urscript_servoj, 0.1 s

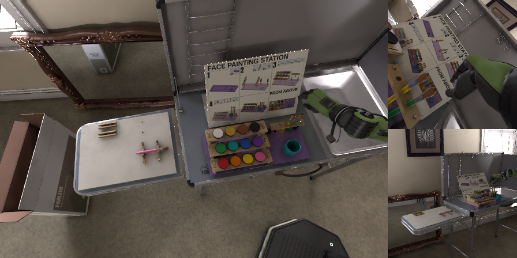R joints -7 58 110 -57 47, 510 -503 960, 29 -46 -84, 86 -25 43, 10, tips 15 29 125, 15 65 126, 7 43 74, -10 40 66. Torso joints 717. Base. Camera 670 86 1691, 21 -35 -91, -88 -47 -2
servoj([-0.1160, 1.0176, 1.9193, -1.0033, 0.8222])
rq_move(227)
set_thumb([0.015, 0.029, 0.125])
set_index([0.015, 0.065, 0.126])
set_middle([0.007, 0.043, 0.074])
set_ring([-0.010, 0.040, 0.066])
set_torso([0.717])
set_base([0.000, 0.000, 0.0000])

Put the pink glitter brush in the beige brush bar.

servoj([-0.0696, 0.9863, 1.8886, -1.0603, 0.9336])
rq_move(228)
set_middle([0.006, 0.043, 0.074])
set_ring([-0.010, 0.041, 0.065])
set_base([0.000, 0.000, 0.0002])
